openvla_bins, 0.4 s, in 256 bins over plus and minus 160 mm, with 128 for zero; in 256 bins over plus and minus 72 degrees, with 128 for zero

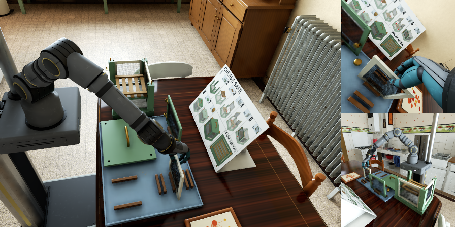R 25 167 883, -8 72 69, 96 -12 24, 8, tips 13 29 105, 18 51 105, 3 49 105. Base. Camera 889, 8 -72 -69

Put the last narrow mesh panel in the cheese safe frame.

128 128 128 128 128 128 0 127 136 126 127 123 127 129 125 127 128 128 128
